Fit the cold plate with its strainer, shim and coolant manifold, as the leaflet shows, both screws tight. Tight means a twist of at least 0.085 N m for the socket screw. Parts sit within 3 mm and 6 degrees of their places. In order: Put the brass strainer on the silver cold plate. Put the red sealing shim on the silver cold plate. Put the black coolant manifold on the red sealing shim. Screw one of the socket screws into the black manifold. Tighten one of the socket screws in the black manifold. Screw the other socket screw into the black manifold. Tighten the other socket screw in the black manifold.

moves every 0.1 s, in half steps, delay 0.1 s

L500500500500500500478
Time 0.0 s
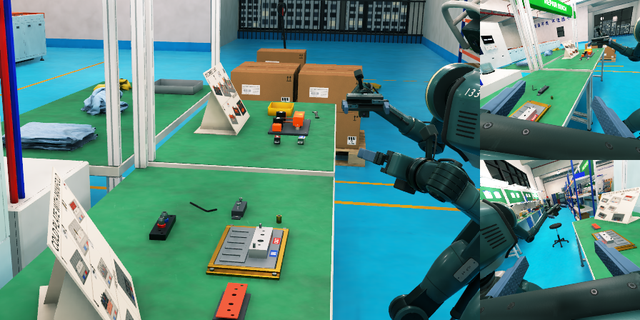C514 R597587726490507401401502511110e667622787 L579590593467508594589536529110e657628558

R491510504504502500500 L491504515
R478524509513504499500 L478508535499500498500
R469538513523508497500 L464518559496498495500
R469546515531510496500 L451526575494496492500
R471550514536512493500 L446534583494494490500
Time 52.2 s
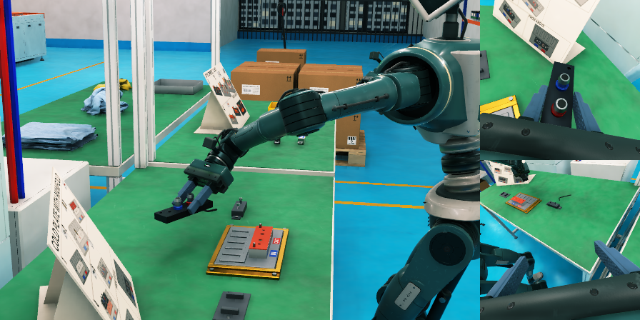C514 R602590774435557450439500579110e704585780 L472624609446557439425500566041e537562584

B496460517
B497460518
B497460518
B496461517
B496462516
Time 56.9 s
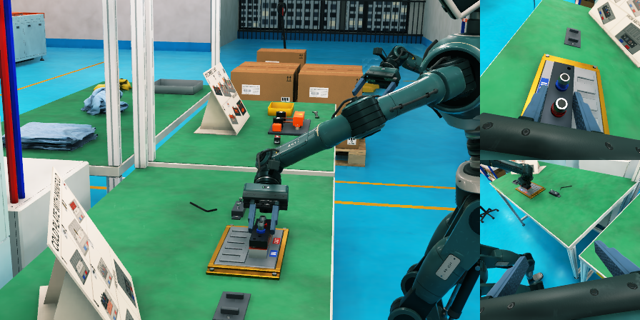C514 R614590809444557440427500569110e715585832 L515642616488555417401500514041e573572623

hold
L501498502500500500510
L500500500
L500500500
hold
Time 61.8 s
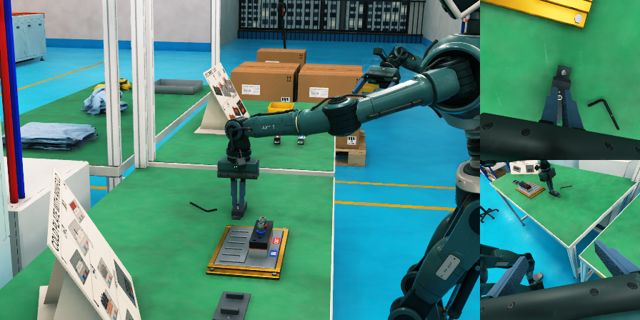C514 R614590810444557440427500569110e715585832 L501647684500600499401500515009e565576647

L500446496
L502434480
L508428451
L511430424e515462427
L512442406
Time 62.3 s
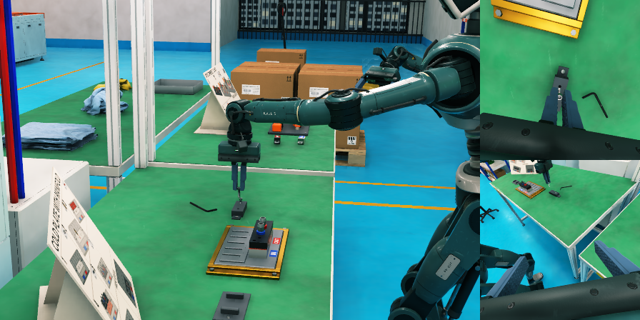C514 R614590810444557440427500569110e715585832 L502631677500600499401500515009e566568636

L515456396
L516466393
L516474393
L515480392
L516488389
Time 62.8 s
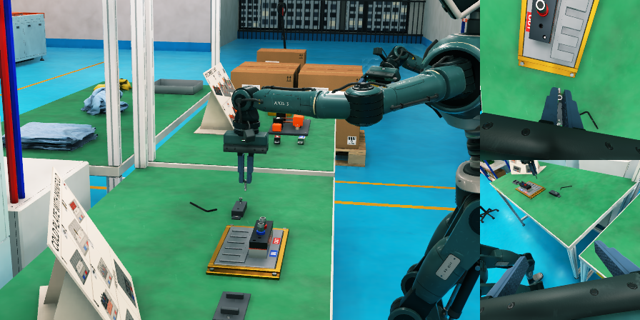C514 R614590810444557440427500569110e715585832 L507621650500600499401500515009e576563617

L516492387
L516500387
L516506389498500501500
L515520392
L515534396
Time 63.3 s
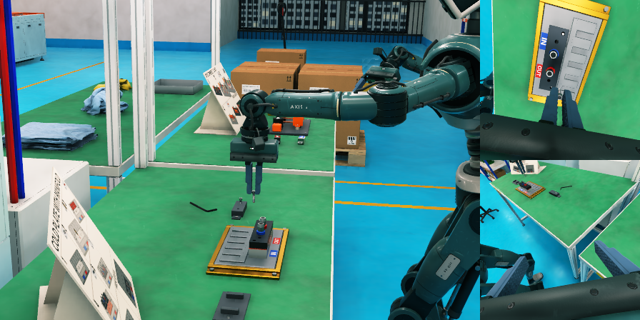C514 R614590810444557440427500569110e715585832 L512621621500600499401501515009e585561606

L513548417
L509552449
L503540477
L500520494
hold
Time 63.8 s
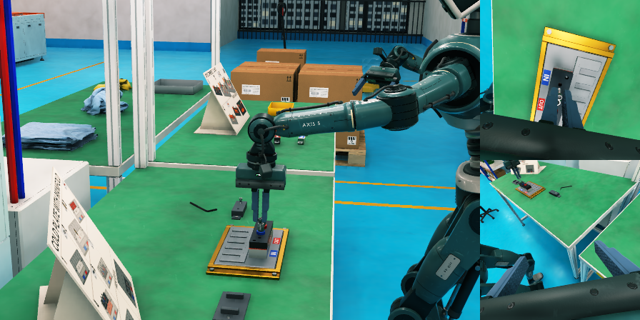C514 R614590810444557440427500569110e715585832 L514632606501600499401501515009e588563604

hold
hold
L500502500503500501500
L500504500
L500506500
L500508500503498501500
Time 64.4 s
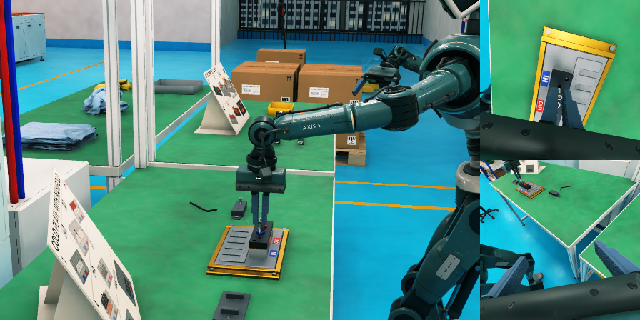C514 R614590810444557440427500569110e715585832 L514632606500600500401500515009e588564604

L500508500
L499506498500500500500
L500508500
L500510500
L500512500
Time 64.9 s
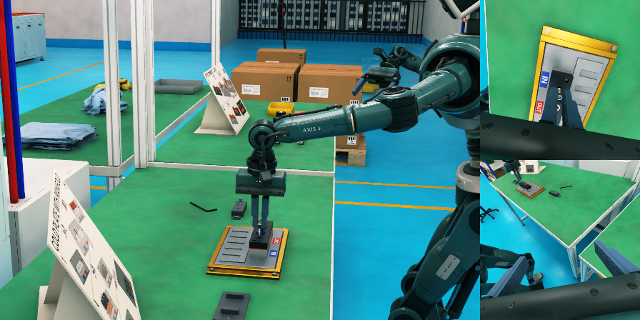C514 R614590810444557440427500569110e715585832 L514635606500600501401500514009e587564604

L500512500
L500512500e501496502
L500512500
L500512500
L501514502
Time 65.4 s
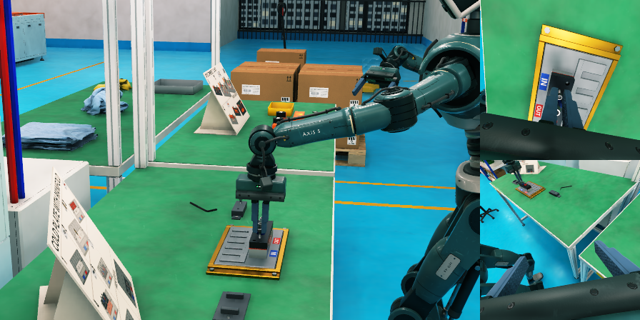C514 R614590810444557440427500569110e715585831 L514638605500600501401500514009e587565605

L500512500
L500510500
hold
L500500500
hold
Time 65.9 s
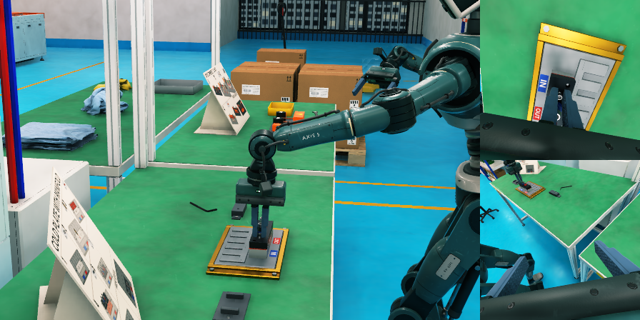C514 R614590810444557440427500569110e715585831 L514640606500600501401500514009e586565605

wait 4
L498500496500526500500
L498500494497556499500
L496500495497582499500
L495500498498600501500
L493500499498608501500
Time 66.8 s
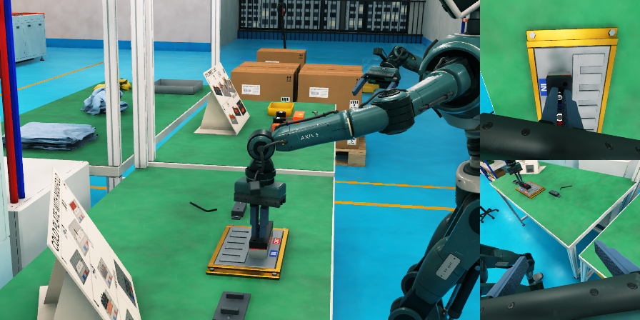C514 R614590810444557440427500569110e715585832 L514640606501600501417501555009e585566606

L494500500499602503500
L496500500499566503500
L495500498499526503500
hold
hold
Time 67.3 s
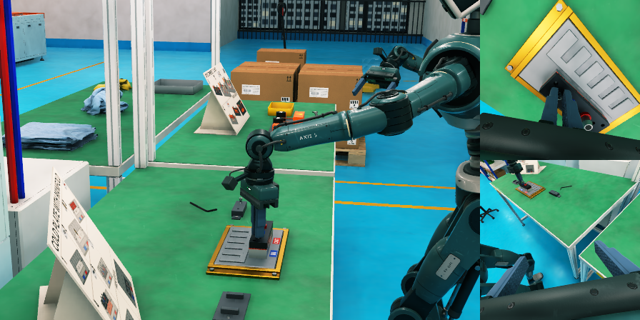C514 R615590810444557440427500569110e715585831 L513640606501600500461500592009e585567607

L498500494498470501510
L498500494498436501506
L502500495500406500500e503492497
L505500496500388500500
L505498496500380500500
